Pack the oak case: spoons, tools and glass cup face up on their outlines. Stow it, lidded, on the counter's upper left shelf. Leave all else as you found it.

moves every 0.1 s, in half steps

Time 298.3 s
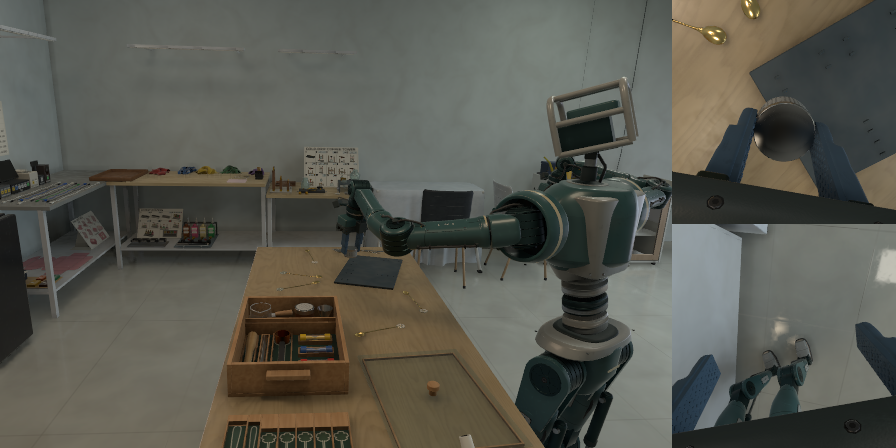C515 R697601693479597511591515540110e773569655 L515620632490598514580500560043e543583556

L432500406500458500500
L434500404499458498500
L435500406499458498500
L434500407498458501500
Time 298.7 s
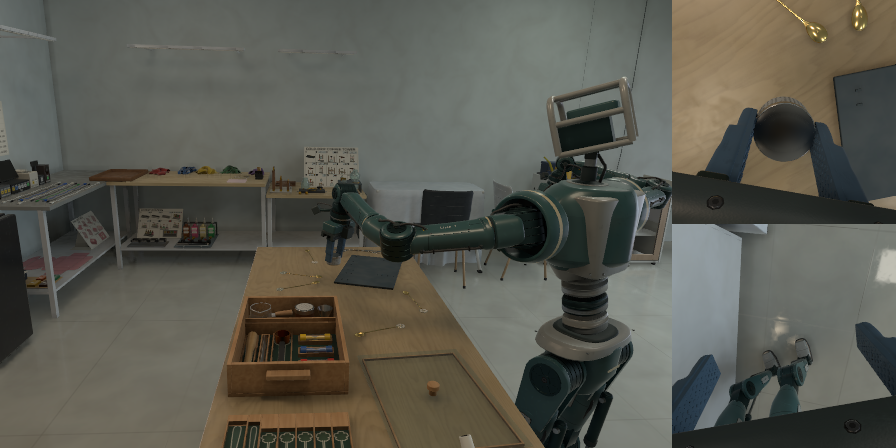C515 R697601693479597511591515540110e773569654 L501620612486599510558499581043e542582542

L434500407498460501500
L435500406500458500500
L436500408500458500500
L435500406500458500500
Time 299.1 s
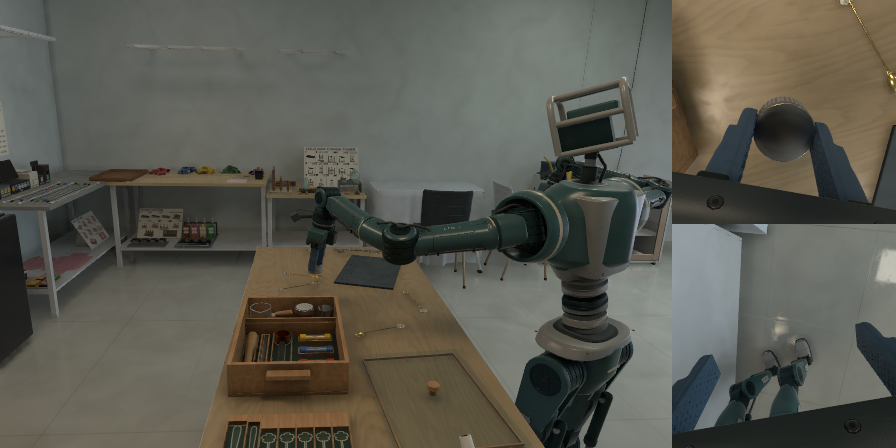C515 R697601693479597511591515540110e773569654 L487620592484599505531500595043e542581532

L435500406500460500500
L436500408500460500500
L441500414498462501500
L449498426498466501500
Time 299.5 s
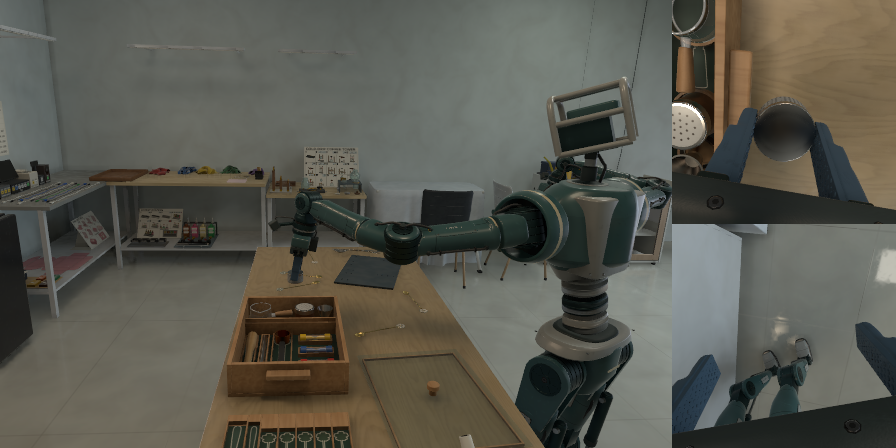C515 R697601693479597511591515540110e773569654 L474620574483599500503500600043e542579528

L463498448500476500500
L478500467500486500500
L490500485498494501500
hold
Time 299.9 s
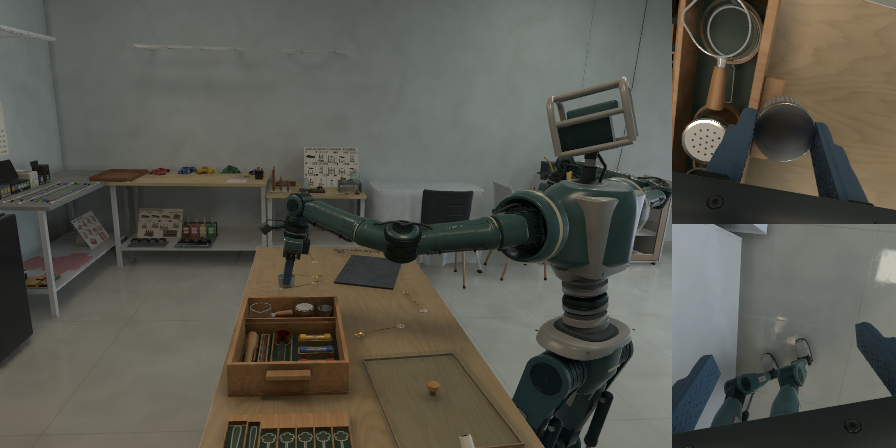C515 R697601693479597511591515539110e773569654 L470620567483599498493500600043e542578528

hold
hold
B498501500
B491505500
B481511500
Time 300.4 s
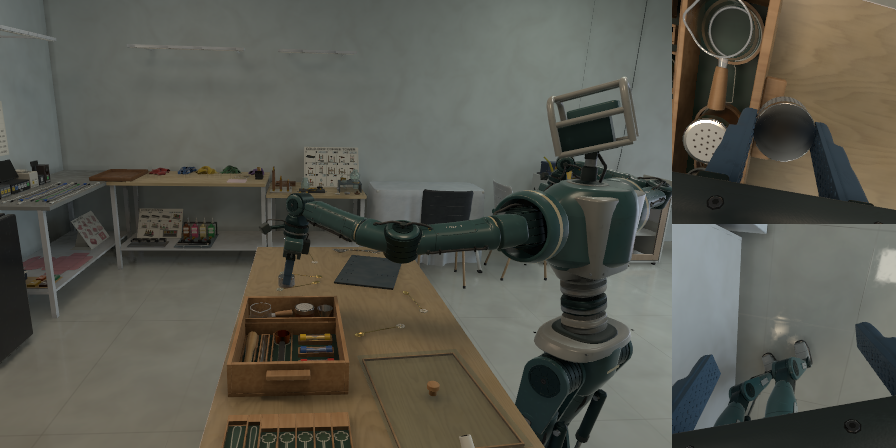C515 R697601693479597511591515539110e773569653 L470620567483598498493501600043e542578527

L499500496 B470517501
L498500494503500501500 B461522501
B454527501
B448530500
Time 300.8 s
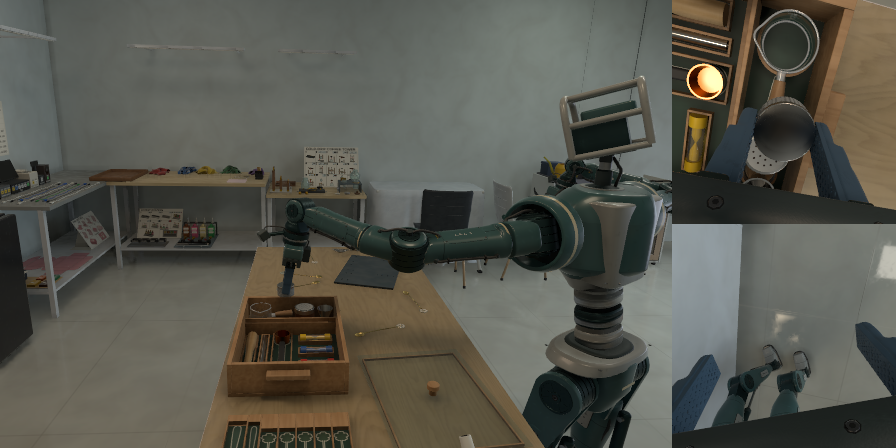C515 R698601675479597511590515540110e774569636 L471620548483598499493500600043e544578509

B444532500
B441533501
B441534501
B443533501
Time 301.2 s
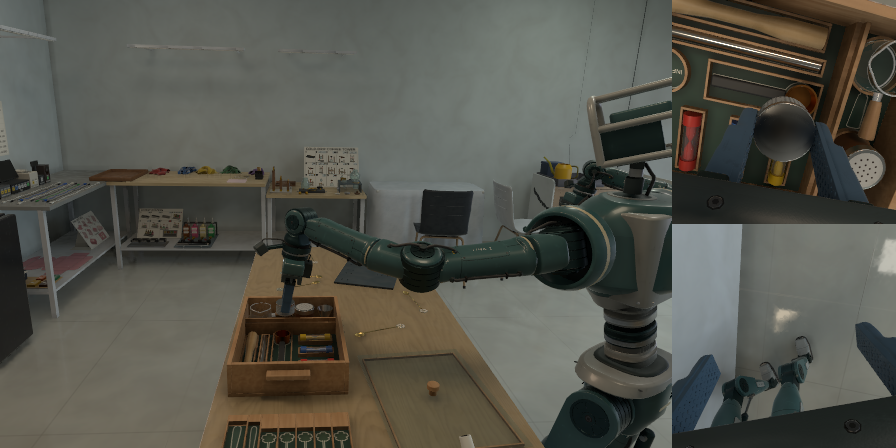C515 R700601647479597511590515540110e777569608 L474620520483598499493500600043e546578481

L500500500 B446531500
B451528501
B458524501
B467519501
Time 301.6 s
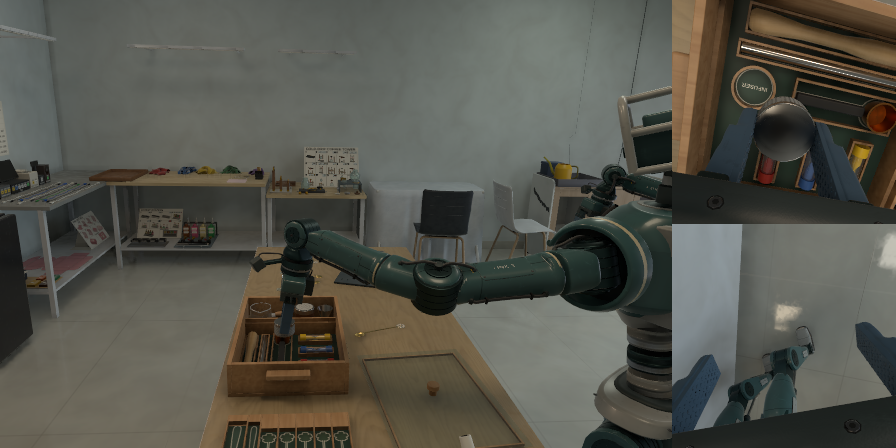C515 R702601622478597512590515540110e778569584 L476620495483598499493500600043e548578456

B476513500
B486508500
hold
hold
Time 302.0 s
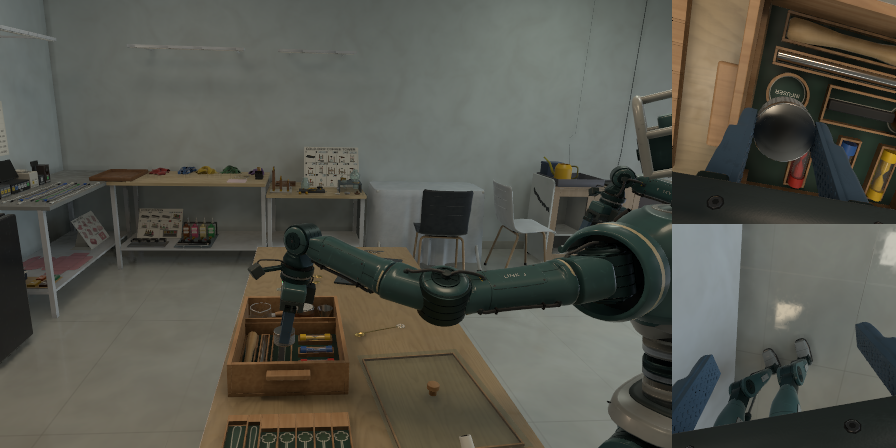C515 R703601614478597512590515540110e779569576 L477620487483598499493500600043e549578448

hold
hold
hold
hold
